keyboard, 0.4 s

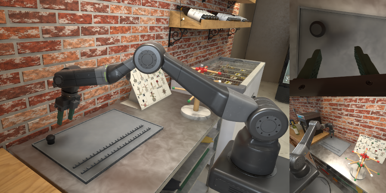R -348 459 875, -23 97 4, 40 6 92, 58. Base. Camera 577, 2 35 94, 100 -5 0

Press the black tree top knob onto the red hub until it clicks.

> a55 f31 s26 i6 q6 j7
